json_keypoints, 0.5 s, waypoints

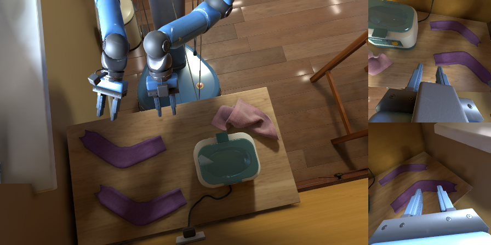R 427 -288 325, 73 -39 -56, -46 -89 0, 38. L 455 -93 325, 66 -5 -75, -8 -100 0, 36. Base. Camera 697 -79 1151, -23 4 -97, 20 98 0
{"right": {"points": [339.3, -241.6, 392.3, 440.8, -262.1, 325.1, 413.8, -313.5, 325.1]}, "left": {"points": [375.2, -87.0, 415.1, 452.7, -121.1, 325.5, 456.9, -64.8, 325.5]}, "base": [0.0, 0.0, 0.000]}

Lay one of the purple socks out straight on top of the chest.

{"right": {"points": [339.0, -240.1, 392.7, 440.5, -260.7, 325.6, 413.5, -312.1, 325.7]}, "left": {"points": [374.9, -85.6, 415.3, 452.4, -119.8, 325.7, 456.7, -63.5, 325.7]}, "base": [16.2, -66.2, 0.002]}
